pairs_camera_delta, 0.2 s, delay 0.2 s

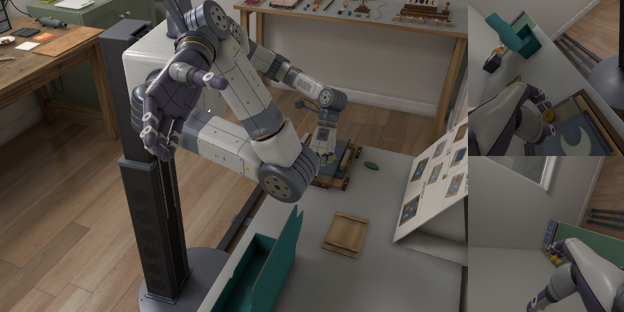R -63 -56 578, 39 50 -78, -76 65 4, 96, tips 15 -12 123, 21 106 124, 4 106 125, -13 107 122, -28 104 102. L 262 35 1441, 3 80 60, 39 -56 73, 30, tips 16 -24 124, 24 -69 125, 5 -69 125, -10 -42 57, -22 -41 52. Base. Camera 940, -3 -81 -59

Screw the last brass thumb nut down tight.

R: position x=+0 y=+0 z=+0 | L: position x=+0 y=+0 z=-1 rotation rx=-2.0 ry=-42.5 rz=-31.4 grip=+5 thumb thumb_x=+0 thumb_y=+3 thumb_z=+0 index index_x=+0 index_y=-3 index_z=+0 middle middle_x=+1 middle_y=-3 middle_z=-1 ring ring_x=+0 ring_y=+1 ring_z=+6 little little_x=+1 little_y=+2 little_z=+7 | base forward=+0 left=+0 turn_left=+0.0
